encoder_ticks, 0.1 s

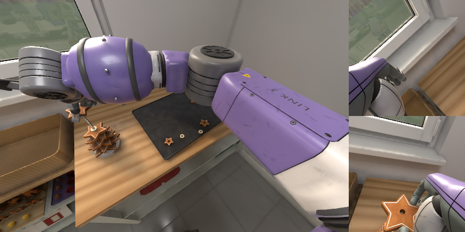R joints 111 -10 -87 84 52 -78 102, 458 263 228, -1 33 -94, 100 3 0, 25, tips 17 20 107, 16 74 107, 6 45 63, -10 43 56. L joints 91 87 -41 105 80 -86 26, 440 448 345, 0 -1 -100, -99 -17 0, 96, tips 15 12 123, 21 -106 124, 4 -106 125, -13 -107 122. Torso joints 478. Base. Camera 141 -9 508, 68 -9 -73, -13 -99 0
3309,1931,1057,3003,2641,1157,3207,25,17,20,107,16,74,107,6,45,63,-10,43,56,3081,3033,1585,3243,2959,1067,2343,96,15,12,123,21,-106,124,4,-106,125,-13,-107,122,478,0,0,2048

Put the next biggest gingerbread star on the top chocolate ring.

3301,1927,1050,3000,2631,1161,3211,10,18,28,105,17,67,105,6,45,63,-10,42,56,3081,3033,1585,3243,2960,1068,2342,96,15,12,123,21,-106,124,4,-106,125,-13,-107,122,478,0,0,2048
